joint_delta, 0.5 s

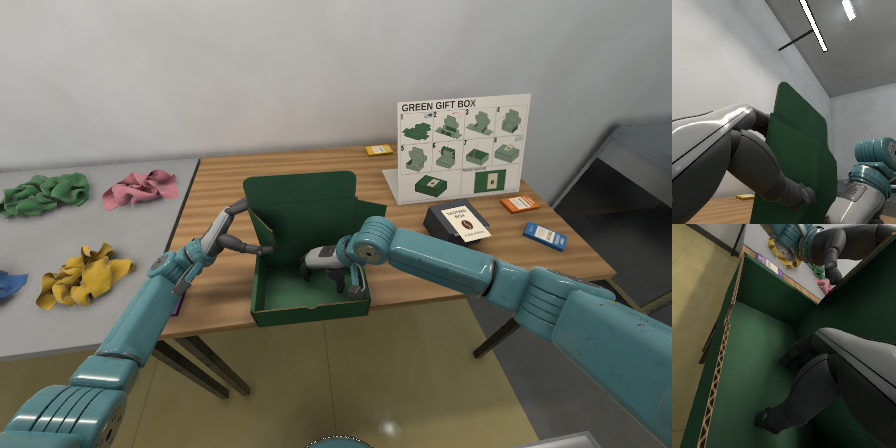R joints 51 26 -67 91 50 -52 0, 483 -28 797, 0 2 -100, 55 83 2, 71, tips 15 1 124, 21 86 126, 4 88 125. L joints 35 14 -18 56 137 -69 -67, 536 72 952, -7 -99 -14, -61 15 -78, 78, tips 17 1 124, 21 -92 126, 5 -92 125. Torso joints 305. Base. Head -8 47. Camera 145 -12 1361, 68 -10 -73, -15 -99 0

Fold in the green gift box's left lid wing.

R489499495486496517490497t500504501i500502500m500500500 L623434514270491318291496t497496501i500500500m500500500 B500500500
